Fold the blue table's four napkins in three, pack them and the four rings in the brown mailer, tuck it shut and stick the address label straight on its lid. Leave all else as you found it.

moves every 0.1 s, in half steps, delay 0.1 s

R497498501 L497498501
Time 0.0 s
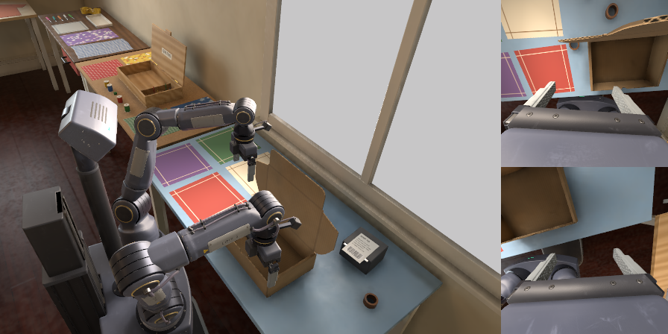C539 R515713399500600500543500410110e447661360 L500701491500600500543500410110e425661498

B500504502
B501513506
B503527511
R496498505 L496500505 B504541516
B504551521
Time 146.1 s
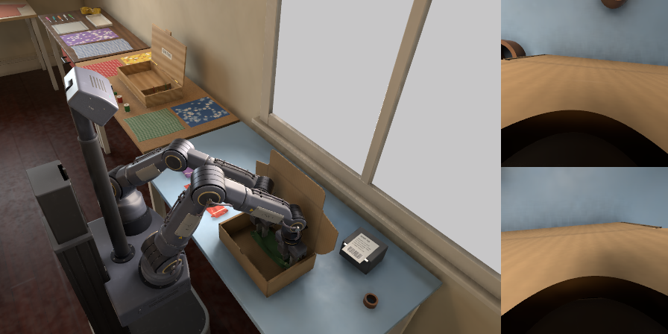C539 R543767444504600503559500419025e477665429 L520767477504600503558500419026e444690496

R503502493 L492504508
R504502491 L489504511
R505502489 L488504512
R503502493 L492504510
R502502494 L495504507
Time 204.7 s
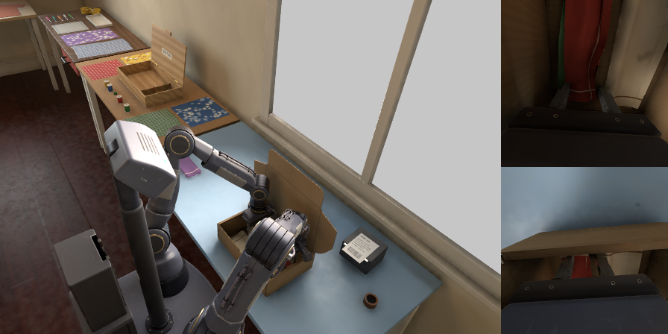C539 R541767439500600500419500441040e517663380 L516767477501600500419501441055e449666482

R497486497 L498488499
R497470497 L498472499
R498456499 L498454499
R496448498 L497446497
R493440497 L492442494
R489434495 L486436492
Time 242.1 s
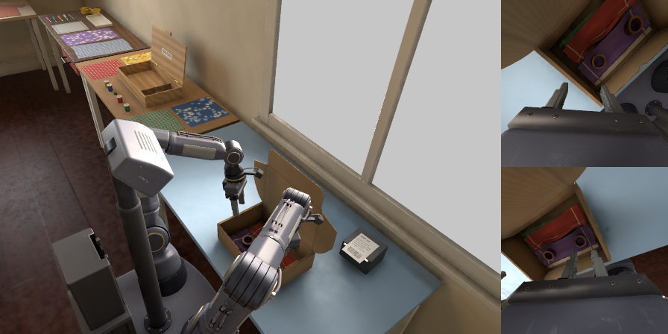C539 R533731428493599510520511403026e505659352 L497738480512598485478488403063e416660476

R520472483507522509500 L484496539498460506500
R520472483507522509500 L484496539498460506500
R520472484507520509500 L485496537497462507500
R521474485507520509500 L487498536497462507500
R521472485507520509500 L489498537497462507500
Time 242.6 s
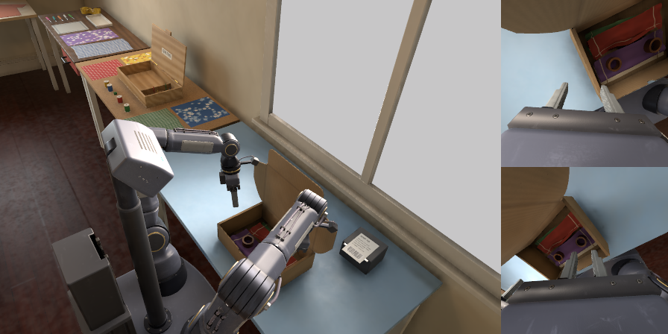C539 R538724424487598517500518402026e503660349 L493737490511598486514485402063e414660476

R517472485506520511500 L490498535495462507500
R516470487506520511500 L490498535493464506500
R518472488506518511500 L490500535494464504500
R518472488505518513500 L492500536494462504500
R519472486507520514500 L493500536494462504500
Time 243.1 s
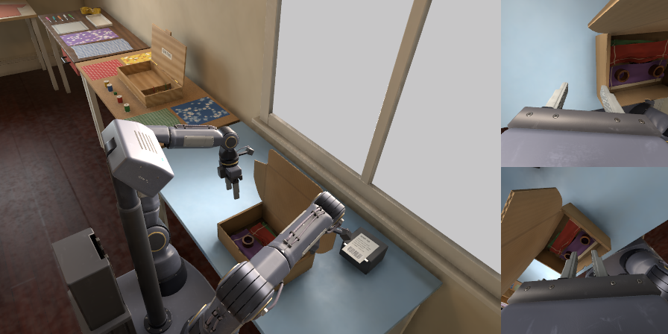C539 R544716421481595526479522405026e503660347 L491737500510598485549481415063e416661477

R518472488507520514500 L495502539492462503500
R518472488507518514500 L495502539490462502500
R518474488506516516500 L495502537490462502500
R517474490506518516500 L498502536490462502500
R517472490506518516500 L500502537490462504500
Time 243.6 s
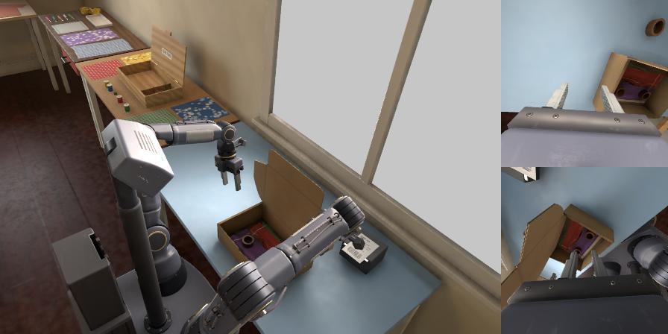C539 R549710418474590535462524410026e504660348 L490738509513597481573478435063e418661480

R516472492506516516500 L503502534490462504500
R518472494506516516500 L506502533490462502500
R517472496508516516500 L509504530488462504500
R514472497506516516500 L512504529488464504500
R513472501506514516500 L516504524486466503500
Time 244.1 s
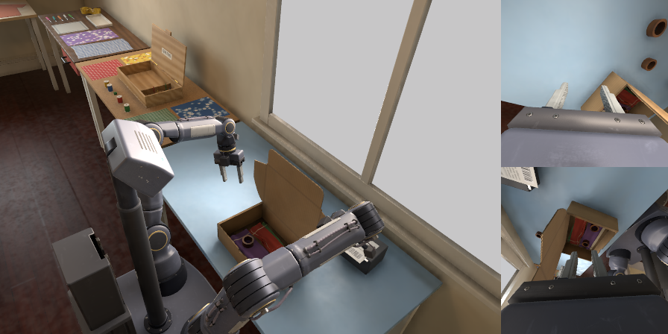C539 R554703417468584544446522419026e506660350 L491739518517596476591475466063e423663484

R512472503506514516500 L520504519485466505500
R513472505506514518500 L525506517484466506500
R514468508506514518500 L532506518482466506500
R513468510506512518500 L533508518481466505500
R513466510506512518500 L537510520479466504500
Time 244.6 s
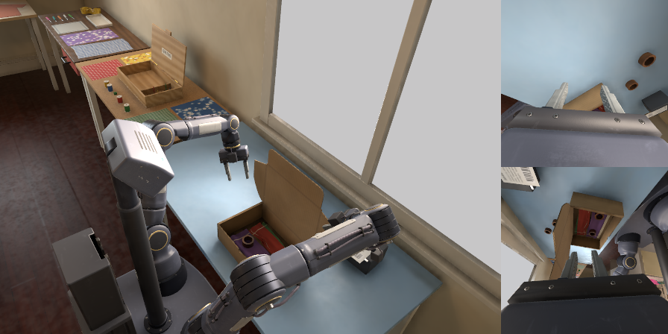C539 R558695418462575554432516429026e511661354 L498741525522592468597478502063e432667491

R513466510506510518500 L541512521478466506500
R515468511506510518500 L543512522478468506500
R515468511506510518500 L545514523478468506500
R515470511506510518500 L546516524479468504500
R515472511506508516500 L546518524479470504500
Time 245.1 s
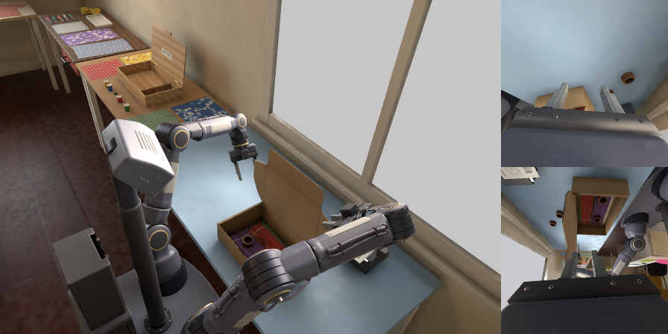C539 R562687421456567560424509435026e515662358 L508744530527587458594486531063e441673498

R515474511505508513500 L546518524481472503500
R512480512503506508500 L546518519484476502500
R510484513502504505500 L549516512487480501500
R505486519502502505500 L560520501489482500500
R502488527502502505500 L573524492489484500500
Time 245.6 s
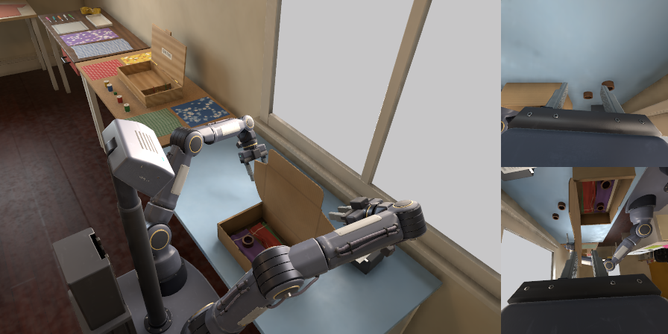C539 R566681425453560565420502440026e521664362 L522749536536580452583496555063e453685506

R498488532 L583526478490488498500
R494490534501502503500 L587526469493490497500
R492490534501502503500 L585524464494492498500
R492492529 L575520466494492498500
R494494526 L562518472497494497500
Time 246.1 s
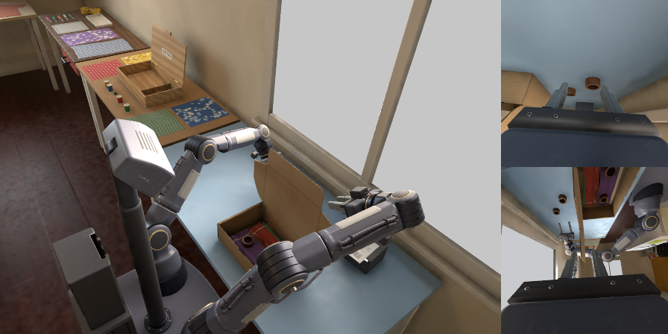C539 R565679432452558566419500441026e523665365 L541755530541576450578500563063e463693506

R494494519 L546514478497496497500
R496496509 L524504489
hold
hold
hold
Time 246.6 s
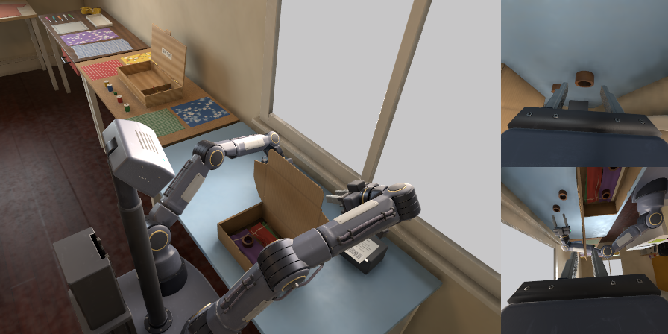C539 R565678437452558566419500441026e523665367 L552758526543574449576500565063e468697506

hold
hold
hold
R496500498
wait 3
L503506493
L509514489
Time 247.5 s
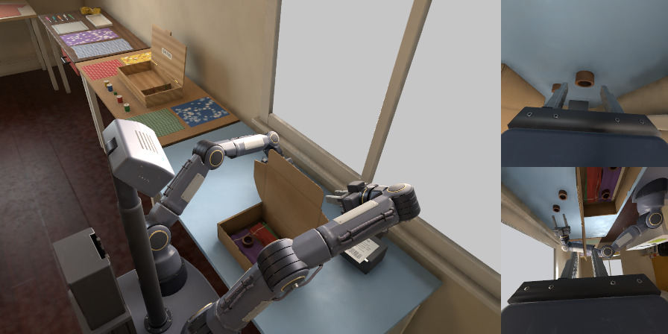C539 R565679436452558566419500441026e523665367 L552758526544574449576500565063e468697506

L512520486
L512520486
L511520485
L509518484
L508514486
